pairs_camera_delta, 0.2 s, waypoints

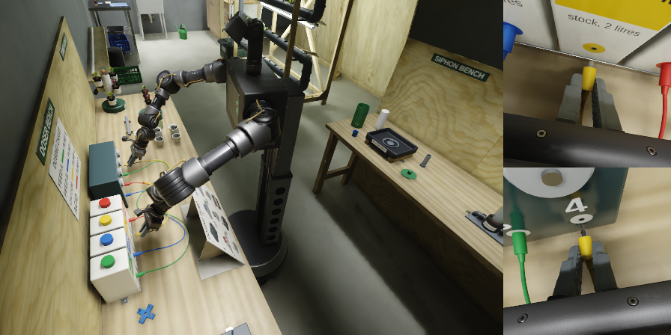R -695 -24 1499, -58 75 33, -42 -62 67, 13. L -483 288 1164, -58 75 33, -42 -62 67, 13. Base. Camera 1071, 6 -75 -66

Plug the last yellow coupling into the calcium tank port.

R: position x=+0 y=+0 z=+0 grip=-13 | L: position x=+0 y=+0 z=+0 rotation rx=+0.1 ry=+0.0 rz=+0.1 grip=-6 | base forward=+0 left=+0 turn_left=+0.0
